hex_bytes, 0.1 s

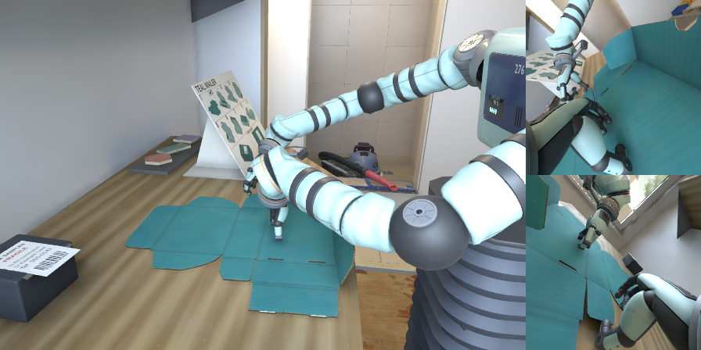R -20 404 929, -18 95 -25, -54 -31 -78, 25, tips 13 13 91, 13 66 92, 6 36 63. L 34 417 755, -1 100 -1, 3 -1 -100, 23, tips 13 -14 90, 14 -63 90, 5 -37 61. Base. Camera 416, 0 35 94, 100 0 0

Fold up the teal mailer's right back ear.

8028087F1800800800DFE800800800800800800800800800800800800800800800B07800800800800800800800800800800800800
